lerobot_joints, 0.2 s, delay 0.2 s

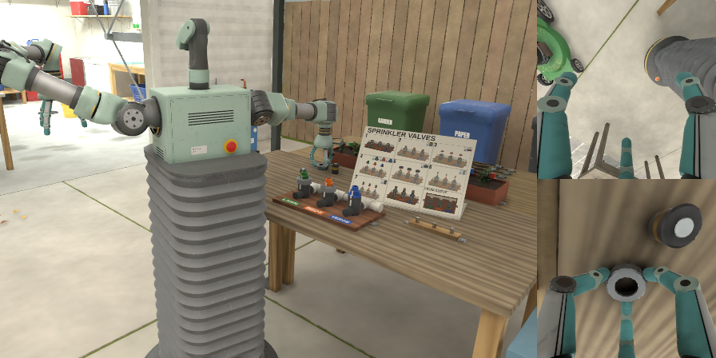R joints 46 79 -58 48 -115 92 25, 336 -739 19, 0 1 -100, -9 100 1, 54, tips 0 -35 146, 30 17 146, -30 18 146. L joints -10 116 26 121 -95 107 -86, 334 385 313, 0 0 -100, 0 -100 0, 142, tips 0 82 147, 71 -41 147, -71 -41 147. Torso joints 402. Base. Camera -1304 525 644, 82 -48 -32, -50 -86 2
{"right_j1.pos": 46.3, "right_j2.pos": 78.6, "right_j3.pos": -57.8, "right_j4.pos": 48.5, "right_j5.pos": -115.4, "right_j6.pos": 91.6, "right_j7.pos": 24.6, "right_grip.pos": 38, "right_thumb_x.pos": 0.0, "right_thumb_y.pos": -35.3, "right_thumb_z.pos": 146.3, "right_index_x.pos": 29.9, "right_index_y.pos": 17.1, "right_index_z.pos": 146.0, "right_middle_x.pos": -29.9, "right_middle_y.pos": 17.6, "right_middle_z.pos": 146.0, "left_j1.pos": -9.8, "left_j2.pos": 116.3, "left_j3.pos": 25.7, "left_j4.pos": 120.5, "left_j5.pos": -94.8, "left_j6.pos": 107.5, "left_j7.pos": -85.9, "left_grip.pos": 100, "left_thumb_x.pos": 0.0, "left_thumb_y.pos": 82.0, "left_thumb_z.pos": 146.6, "left_index_x.pos": 71.1, "left_index_y.pos": -41.1, "left_index_z.pos": 146.5, "left_middle_x.pos": -71.1, "left_middle_y.pos": -41.0, "left_middle_z.pos": 146.5, "t1.pos": 401.5, "forward.pos": 0.0, "left.pos": 0.0, "turn_left.pos": 0.0}

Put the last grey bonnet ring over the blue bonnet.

{"right_j1.pos": 47.1, "right_j2.pos": 79.5, "right_j3.pos": -58.1, "right_j4.pos": 50.3, "right_j5.pos": -116.0, "right_j6.pos": 92.1, "right_j7.pos": 19.4, "right_grip.pos": 26, "right_thumb_x.pos": 0.0, "right_thumb_y.pos": -14.2, "right_thumb_z.pos": 138.3, "right_index_x.pos": 2.2, "right_index_y.pos": 1.4, "right_index_z.pos": 132.3, "right_middle_x.pos": -2.4, "right_middle_y.pos": 1.1, "right_middle_z.pos": 132.5, "left_j1.pos": -9.8, "left_j2.pos": 116.2, "left_j3.pos": 25.7, "left_j4.pos": 120.5, "left_j5.pos": -94.8, "left_j6.pos": 107.5, "left_j7.pos": -85.9, "left_grip.pos": 100, "left_thumb_x.pos": 0.0, "left_thumb_y.pos": 82.0, "left_thumb_z.pos": 146.6, "left_index_x.pos": 71.1, "left_index_y.pos": -41.1, "left_index_z.pos": 146.5, "left_middle_x.pos": -71.1, "left_middle_y.pos": -41.0, "left_middle_z.pos": 146.5, "t1.pos": 401.5, "forward.pos": 0.2, "left.pos": 0.2, "turn_left.pos": 0.0}
